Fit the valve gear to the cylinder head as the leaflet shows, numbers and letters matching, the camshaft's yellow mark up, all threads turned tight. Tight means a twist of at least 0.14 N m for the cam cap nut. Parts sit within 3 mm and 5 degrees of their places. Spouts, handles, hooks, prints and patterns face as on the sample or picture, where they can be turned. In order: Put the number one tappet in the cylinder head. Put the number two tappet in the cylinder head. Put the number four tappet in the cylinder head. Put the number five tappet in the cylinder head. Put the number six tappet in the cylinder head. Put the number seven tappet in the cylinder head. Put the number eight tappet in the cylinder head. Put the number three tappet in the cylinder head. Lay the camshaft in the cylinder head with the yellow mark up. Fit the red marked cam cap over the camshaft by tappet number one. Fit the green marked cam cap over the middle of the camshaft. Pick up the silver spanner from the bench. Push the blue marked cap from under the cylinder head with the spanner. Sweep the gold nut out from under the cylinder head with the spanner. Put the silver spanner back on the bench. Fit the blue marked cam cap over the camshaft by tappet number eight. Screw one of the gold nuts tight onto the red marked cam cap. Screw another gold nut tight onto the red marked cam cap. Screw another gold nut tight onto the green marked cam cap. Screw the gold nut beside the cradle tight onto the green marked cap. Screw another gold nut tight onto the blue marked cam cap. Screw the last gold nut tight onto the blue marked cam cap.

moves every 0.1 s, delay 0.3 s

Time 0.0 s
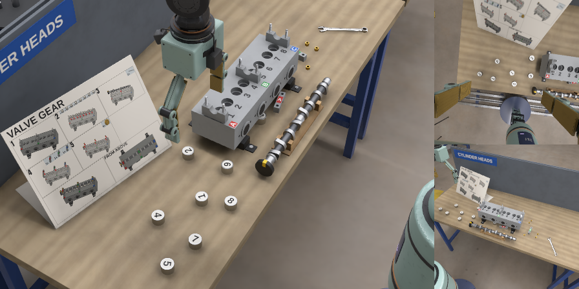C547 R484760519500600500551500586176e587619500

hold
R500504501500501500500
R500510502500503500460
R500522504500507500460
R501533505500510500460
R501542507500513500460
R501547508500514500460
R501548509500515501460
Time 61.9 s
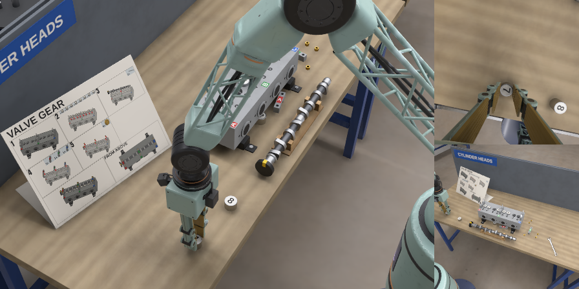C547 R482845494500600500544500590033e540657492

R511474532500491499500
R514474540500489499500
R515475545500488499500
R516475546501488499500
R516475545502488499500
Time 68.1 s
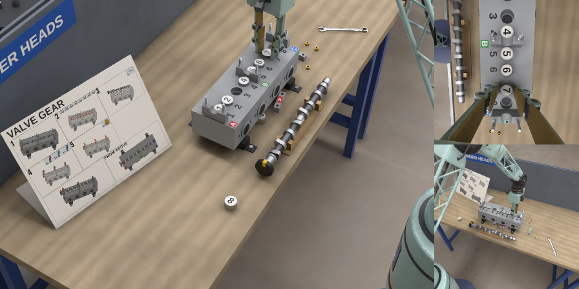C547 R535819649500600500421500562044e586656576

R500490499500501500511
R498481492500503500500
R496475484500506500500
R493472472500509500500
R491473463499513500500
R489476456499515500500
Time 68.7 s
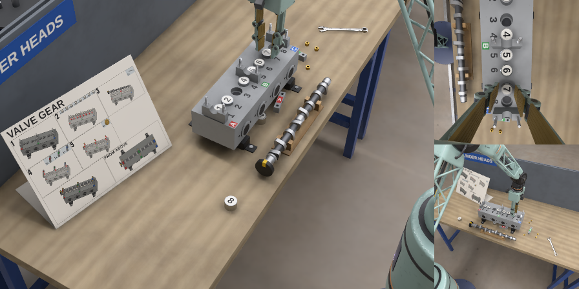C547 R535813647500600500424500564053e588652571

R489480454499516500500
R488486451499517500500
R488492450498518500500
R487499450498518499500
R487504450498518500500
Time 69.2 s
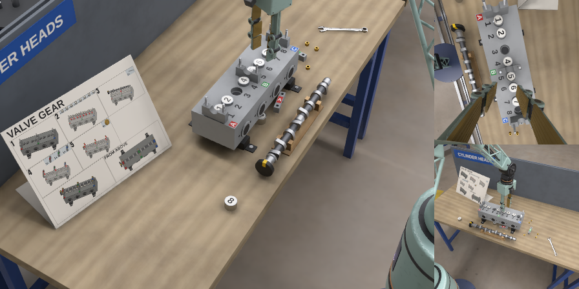C547 R529800625499600502443498582055e590641552

R487509449498518500500
R489513449498518500500
R487516450498518500500
R488516450498518501500
R488516450498517501500
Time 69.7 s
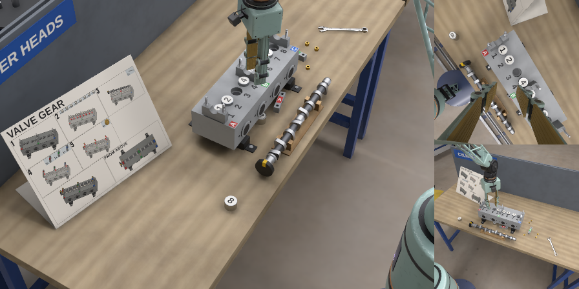C547 R523801598500600502475498597055e588636538

R488517450498517501500
R487518450497518501500
R488518451497517501500
R488520452498517501500
R488523453498517500500
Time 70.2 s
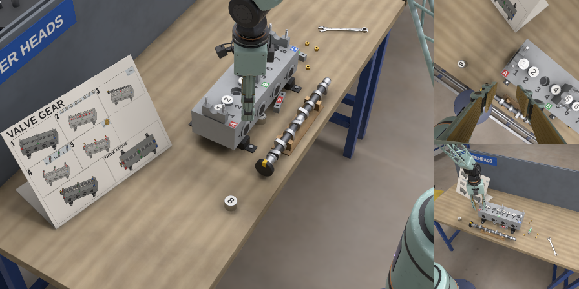C547 R516809573500600502505498600055e583636530

R488527454498516500500
R489530455498515501500
R490529456498515501500
R490529459498515501500
R491530466498512501500
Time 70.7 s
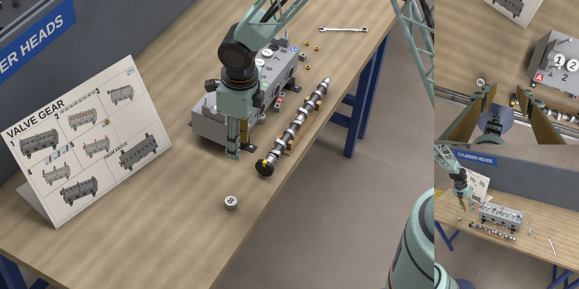C547 R509822545501600502540498592055e569640518

R494528474498509501500
R496521485498505501500
R499514494498502501500
R500507499
hold
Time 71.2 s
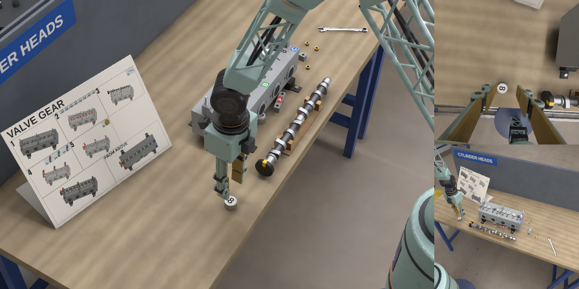C547 R505836528501600502559498581055e557646513

R500500500
hold
R500501500
R500505500
R500509500
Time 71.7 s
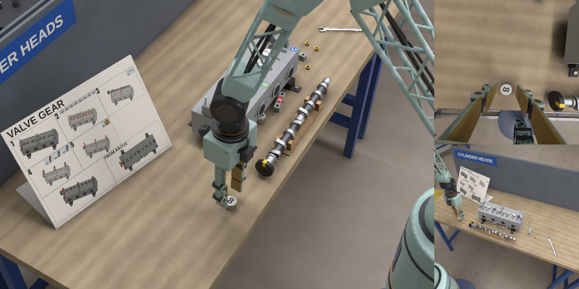C547 R505840526500600500560500580055e554648513

R499512500
R499511500500500500460
R500507500500500500460
R500503500500500500460
R500500500500500500460
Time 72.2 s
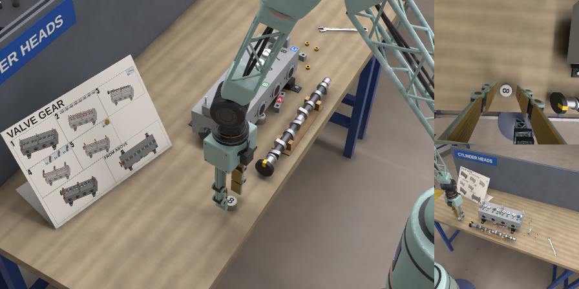C547 R505844526500600500560500580055e550651514

R500500500500500500460
R500500500500500501490
R500500500500500501490
R500500500500500500490
hold
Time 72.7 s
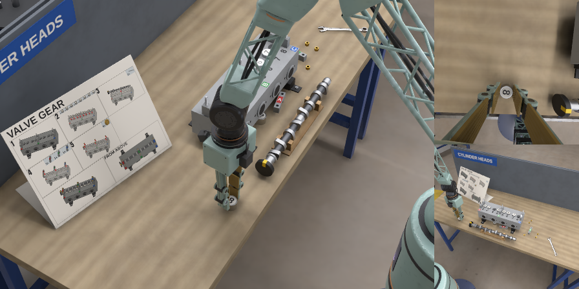C547 R505845526500600500560500580033e549652515

hold
hold
R500495501
R501489503500499500500
R503481510500496500500
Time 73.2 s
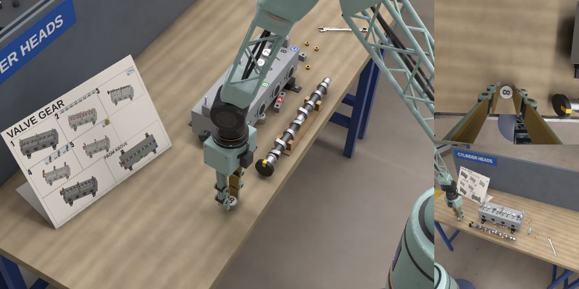C547 R505845526500600500560500580033e549652515

R505475519500493500500
R508470529500490500500
R510469537500487499500
R511470540501485499500
R511470541501485499500
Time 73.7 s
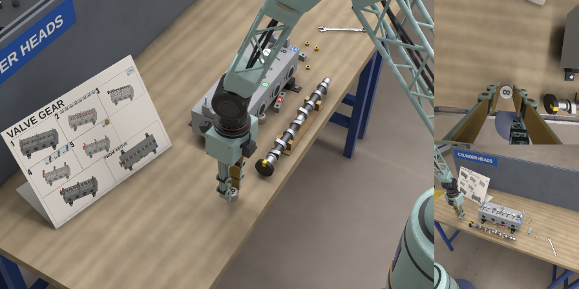C547 R506836532499600500554501584033e560645517

R511470542502485499500
R511471543502485499500
R511474544502484499500
R512477545502484499500
R512480547502484499500
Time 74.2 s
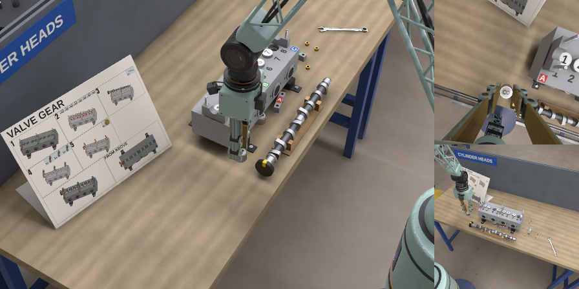C547 R512819554499600499527501596033e576638525

R513481548502483499500
R513481548502483499500
R512482548502483499500
R512482548502483499500
R512482548502483499500
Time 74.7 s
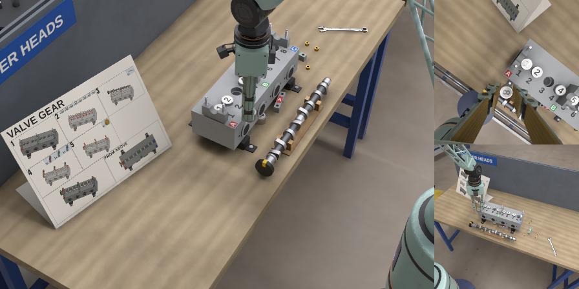C547 R518808576499600499499501600033e584636532

R513483548502482499500
R513485549502482499500
R512490550502482499500
R513495550502482499500
R513501551502482500500
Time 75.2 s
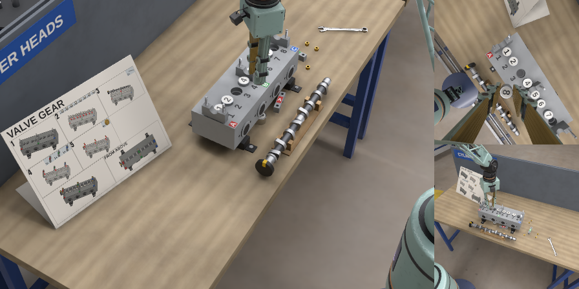C547 R526797605499600499463501593033e592637544

R513504551502483500500
R513506551502483500500
R512507550502482499500
R513508548502482499500
R511511546503484500500
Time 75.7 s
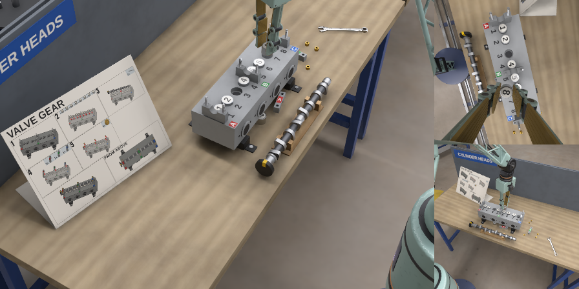C547 R533795632499600498434501576033e593643559

R509517536503487500500
R506523525502491500500
R503527513
R501529504502499500500
R499523500
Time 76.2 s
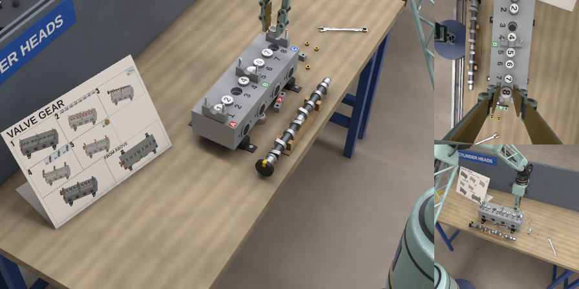C547 R539801655500600498415501553033e592652574

R499516499
R500508500
hold
hold
R501502500
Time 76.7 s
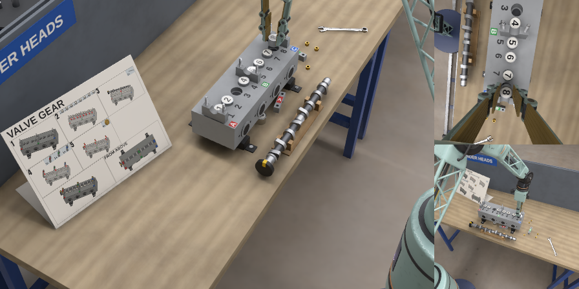C547 R540813657500600501414500551033e590656578

R501505500
R500508500
R500508500
R500507500
R500507501
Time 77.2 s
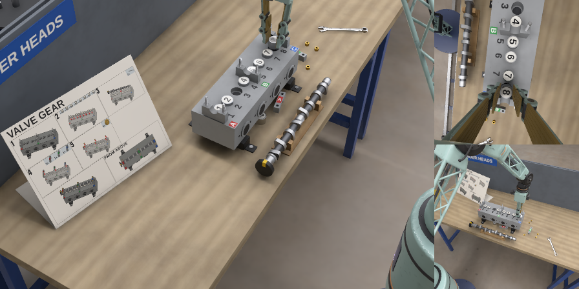C547 R540814657500600500414500551033e589657579

R500508501
R500507501
hold
hold
hold
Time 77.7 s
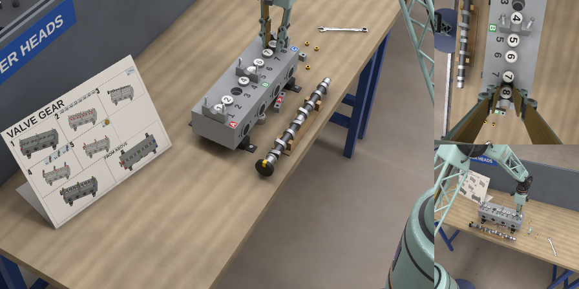C547 R540818657500600500414500551033e589658580

R500499500500500500511
hold
R500498501
R500499500
hold
hold
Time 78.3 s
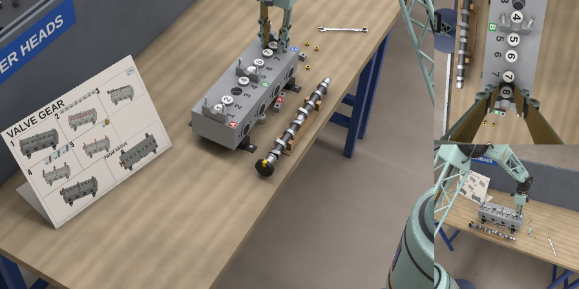C547 R540818657500600500414500552044e589658581

hold
hold
R500495500
R500489500
R500479500
R500473500
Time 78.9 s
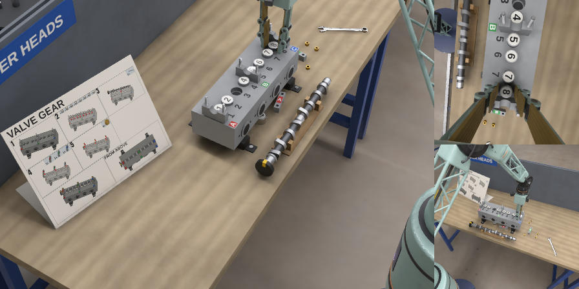C547 R540818657500600500414500552044e589658580

R500468499
R500469498500502500508
R500477493501505501500
R500487488501509502500
R500497483501513503500
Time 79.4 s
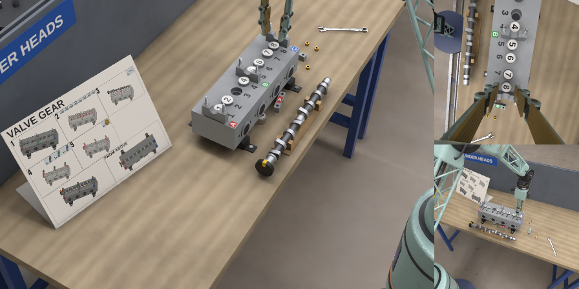C547 R540803656499600500415499553044e592652574

R500504480501516504500
R501507478501517505500
R500508478501518506500
R500508477501518505500
R500506478500517505500
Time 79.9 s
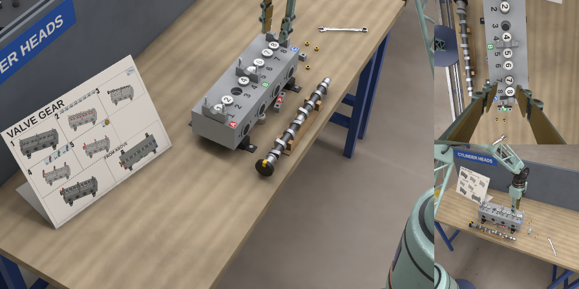C547 R540802647493600504431492572052e596645565

R500507478500517505500
R501508478500517505500
R500507477500517505500
R500507478501517505500
R500507478501517504500
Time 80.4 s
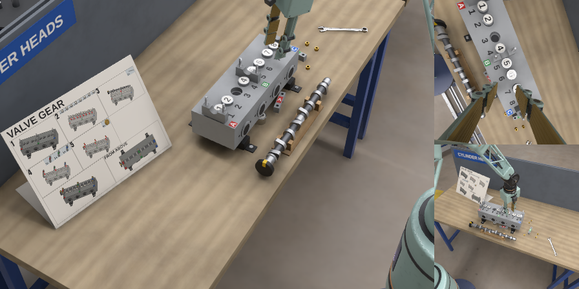C547 R540806635486598510460485590052e599640557

R500507477501516504500
R500508477501517504500
R500507478501517504500
R500507478500517505500
R501507478500516506500
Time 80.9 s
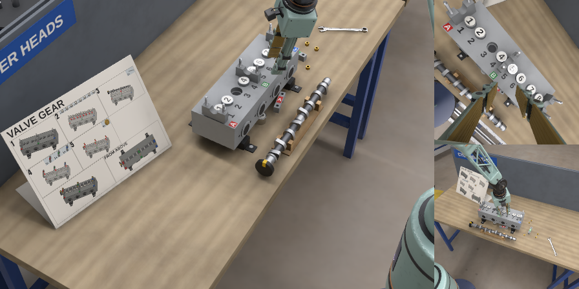C547 R540810623482597519493480598052e600636549

R500508478499516507500
R500508478499516507500
R500509478499516508500
R499510478498516508500
R500518480498514508500
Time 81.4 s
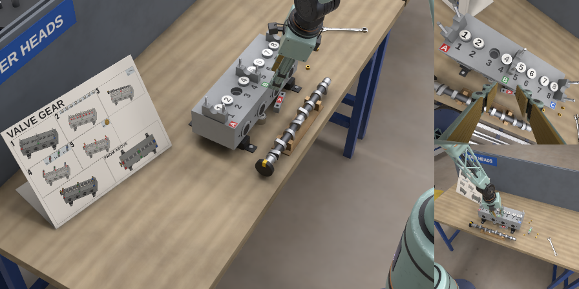C547 R540814611478594526527480594052e599634543

R498525483498511507500
R497523488497506506500
R499518494496502505500
R500515496495500504500
R499516497496500504500
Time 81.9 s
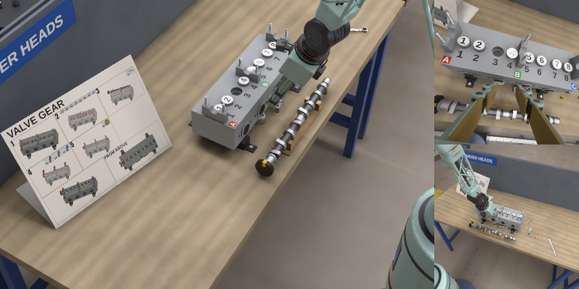C547 R540824602471591530550488586052e594637546

R499515498496500505500
R500515497497500505500
R500514498497500503500
R501510499
R500504500
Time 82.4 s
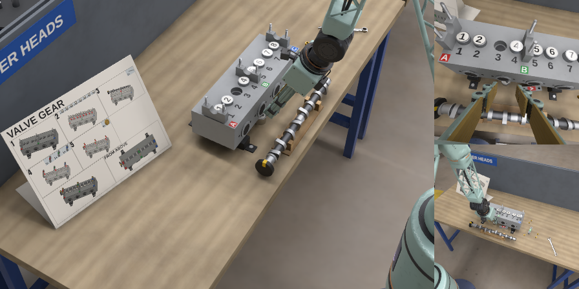C547 R540832600463590524551498586052e591642556

hold
hold
R500502501
R497508502
R494514504
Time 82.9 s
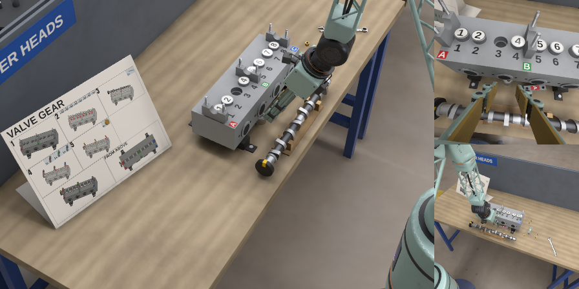C547 R540835600463590522551500586052e590644559

R493518504
R494516504
R494514504
R495512504
R496510503
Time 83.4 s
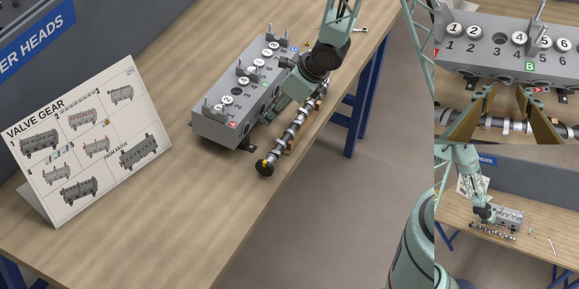C547 R537842601463590522551500586052e584650565

R497509502
R498505501
hold
R500500500
R500500500500500500478
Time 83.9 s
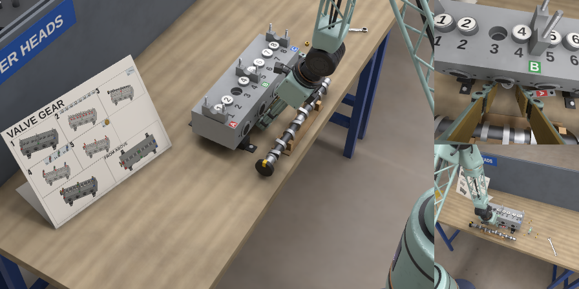C547 R535847603463590522551500586052e580654569

hold
hold
hold
R500500500500500500493
hold
hold
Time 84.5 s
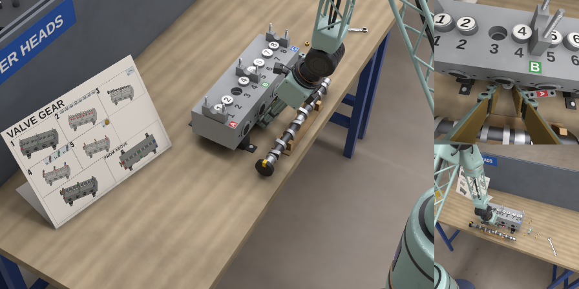C547 R535847603463590522551500586034e579655569

hold
R502500499
R505500497
R508499496
R509499495
R509500494
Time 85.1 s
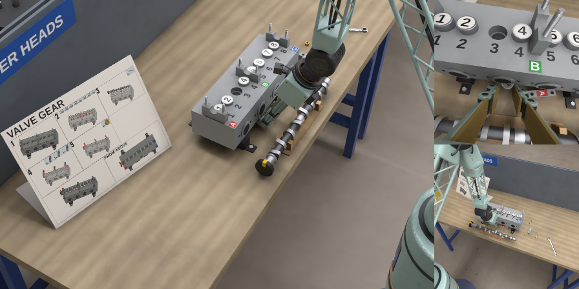C547 R536847602463590522551500586033e580655569

R509501494
R508501495500500500500
R505500497500500500520
R502500499
hold
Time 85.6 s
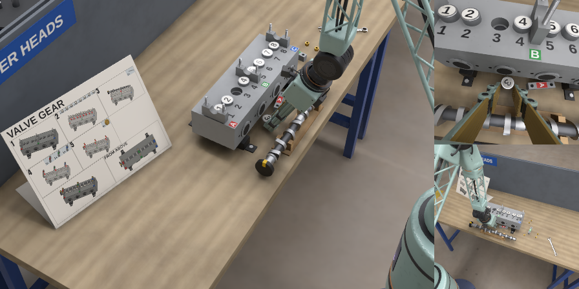C547 R541847600462590523551500586033e582654570

R501500500
hold
hold
hold
hold
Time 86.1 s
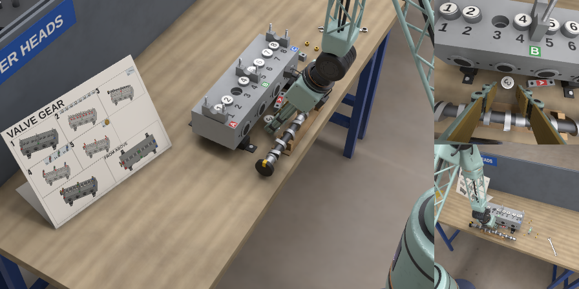C547 R542847599462590522551500586053e582654570

R499500500500501498500
R498499501499501496500
R498497502499502492500
R498496503500503489500
R496496501499504489500
R496496501496504491500
R495495502493503492500
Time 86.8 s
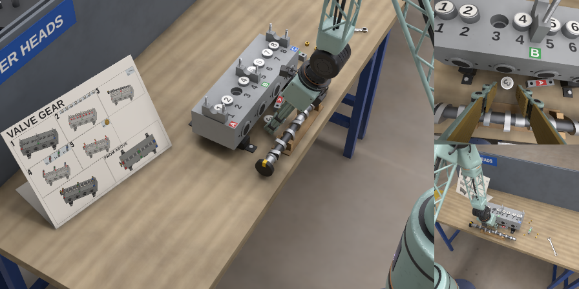C547 R541847600468592522553498585053e581652566

R495495503492503492500
R495495503492503493500
R496495503492503494500
R496495503492503494500
R496496503493503494500
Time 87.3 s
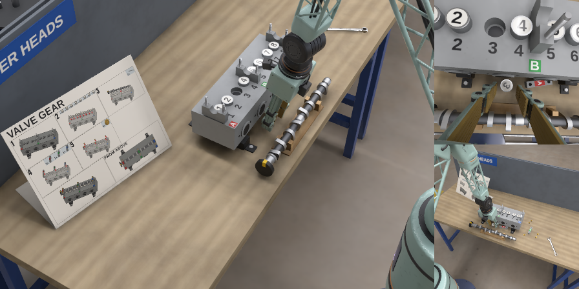C547 R539844601487598513558496582053e578650560

R497497502494502494500
R498498501496502496500
R499499501499501498500
R500499501500500499500
R500500500
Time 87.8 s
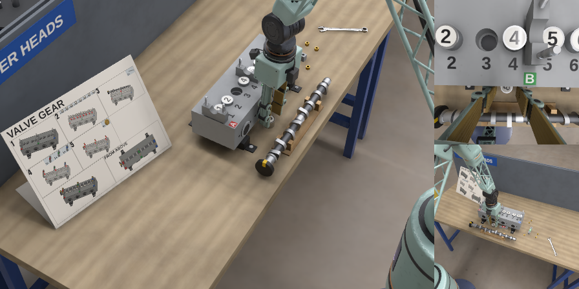C547 R537842602499600501561500579053e576653562

hold
hold
hold
R500506500
R500511499500500500460
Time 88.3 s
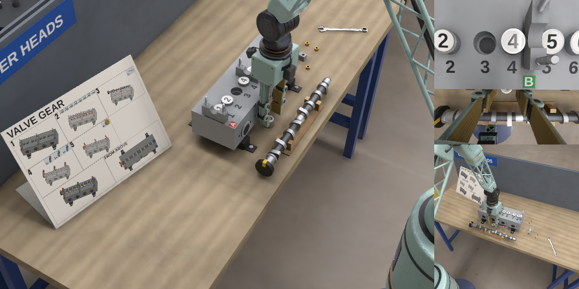C547 R537842602500600500562500579053e575653562

R500510499500500500460
R500504500500500500460
R500500500500500501460
R500500500500500500460
hold
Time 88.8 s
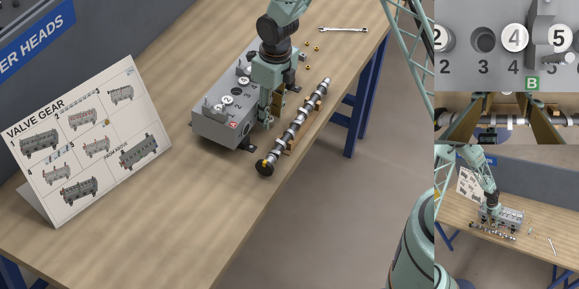C547 R537845602500600500562500578052e573655564

hold
hold
hold
R501499497
R502498493
